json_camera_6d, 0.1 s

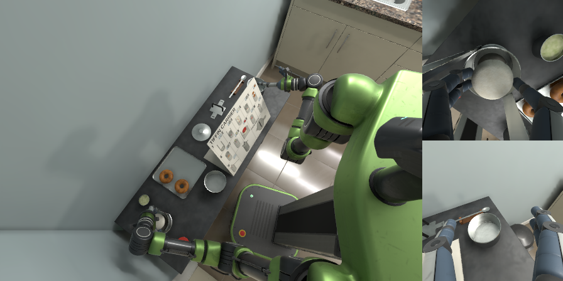R 324 -346 1193, -49 -50 72, 82 -54 18, 126, tips 0 -75 146, 12 74 147, -12 74 147. L -255 376 1016, 4 38 92, -20 -90 38, 67, tips 0 43 145, 12 -41 147, -12 -42 146. Base. Camera 1937, -4 -38 -92
{"right": {"position": [0.324, -0.346, 1.193], "rotation": [-0.299, -0.675, -0.675, 0.819, -0.544, 0.181], "gripper": 0.126, "thumb": [0.000, -0.075, 0.146], "index": [0.012, 0.074, 0.147], "middle": [-0.012, 0.074, 0.147]}, "left": {"position": [-0.255, 0.376, 1.016], "rotation": [-0.978, 0.204, -0.039, -0.204, -0.903, 0.378], "gripper": 0.067, "thumb": [0.000, 0.043, 0.145], "index": [0.012, -0.041, 0.147], "middle": [-0.012, -0.042, 0.146]}, "base": [0.000, 0.000, 0.000]}

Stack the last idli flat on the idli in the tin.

{"right": {"position": [0.324, -0.346, 1.193], "rotation": [-0.298, -0.675, -0.675, 0.819, -0.544, 0.181], "gripper": 0.126, "thumb": [0.000, -0.075, 0.146], "index": [0.012, 0.074, 0.147], "middle": [-0.012, 0.074, 0.147]}, "left": {"position": [-0.255, 0.376, 1.015], "rotation": [-0.978, 0.204, -0.039, -0.204, -0.903, 0.378], "gripper": 0.059, "thumb": [0.000, 0.044, 0.145], "index": [0.012, -0.041, 0.147], "middle": [-0.012, -0.041, 0.146]}, "base": [0.000, 0.000, 0.000]}
